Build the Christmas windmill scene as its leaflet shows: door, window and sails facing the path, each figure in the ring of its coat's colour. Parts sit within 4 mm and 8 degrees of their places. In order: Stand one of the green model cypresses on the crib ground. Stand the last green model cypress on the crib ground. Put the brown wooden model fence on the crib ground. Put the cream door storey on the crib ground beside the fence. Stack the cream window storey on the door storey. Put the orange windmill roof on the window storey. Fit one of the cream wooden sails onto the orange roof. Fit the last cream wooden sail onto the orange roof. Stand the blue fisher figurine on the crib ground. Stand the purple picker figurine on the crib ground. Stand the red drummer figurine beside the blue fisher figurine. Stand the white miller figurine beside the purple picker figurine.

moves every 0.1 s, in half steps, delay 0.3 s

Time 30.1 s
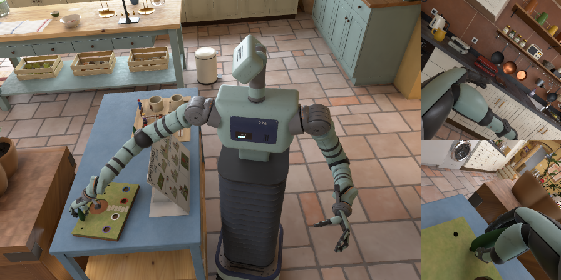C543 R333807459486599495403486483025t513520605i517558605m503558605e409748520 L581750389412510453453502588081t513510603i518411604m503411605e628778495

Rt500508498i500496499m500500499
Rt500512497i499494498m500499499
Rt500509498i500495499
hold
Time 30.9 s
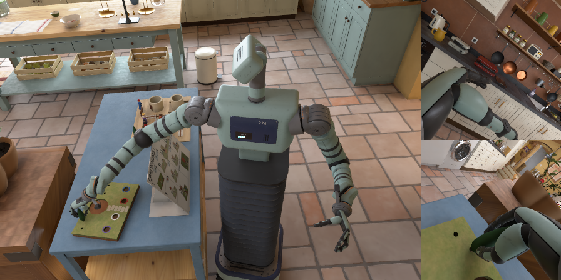C543 R333807459486599495403486483021t512522604i518556605m503555605e409748520 L581750389412510453453502588081t513510603i518411604m503411605e628778495

Rm500497499
Ri499493498
Rt501506499i499495499m500498499
Rt500502500i500498500m500499500
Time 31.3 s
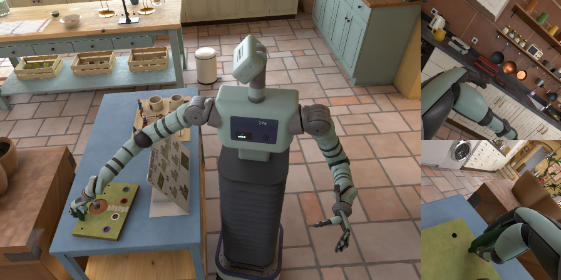C543 R332807459487599495403486483021t513522604i518556606m504555605e409748519 L582750389412510453453502588081t513510603i518411604m503411605e628778495

Rt500499500i500501500m500501500
Rt500499500i500502500m500502500
Rt500498500i500502500m500503500
Rt500498500i500503500m500503500
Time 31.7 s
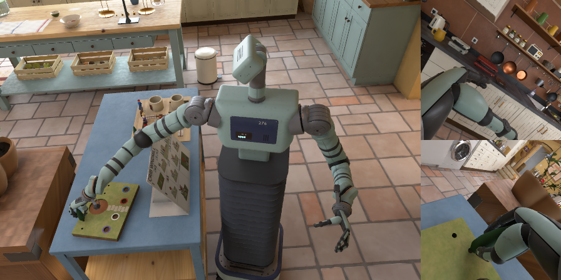C543 R332807459486599495403486483023t513521604i518556606m503555605e409748519 L582750389412510453453502588081t513510603i518411604m503411605e628778495

Rt500495500i500506500m500506500
Rt500491500i500510500m500510500
Rt500493500
Rt500495500i500505499
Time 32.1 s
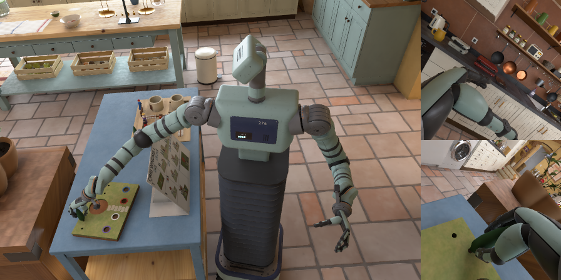C543 R332807459486599495403486483027t513519604i518559606m503558605e409748519 L581750389412510453453502588081t513510603i518411604m503411605e628778495

hold
hold
hold
hold
R502478500
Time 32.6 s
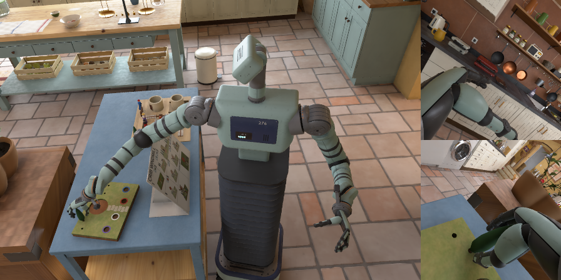C543 R332807459486599495403486483044t512511604i518568605m503568605e409748519 L581750389412510453453502588081t513510603i518411604m503411605e628778495

R502456500
R502436502e486470521
R502422502e484462523
R506410505e484458527
R513400509e485454533
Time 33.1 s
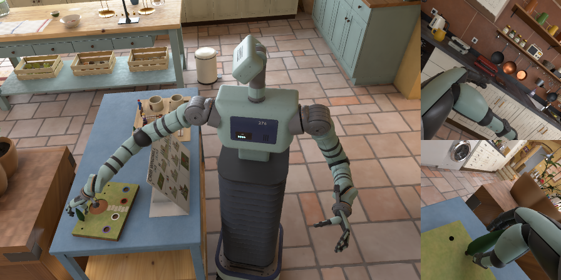C543 R332801459486599495403486483044t512511604i518568605m503568605e407744522 L581750389412510453453502588081t513510603i518411604m503411605e628778495

R519396516500500502500e487448543
R526394524
R531396534500502502500
R534400543500502504500
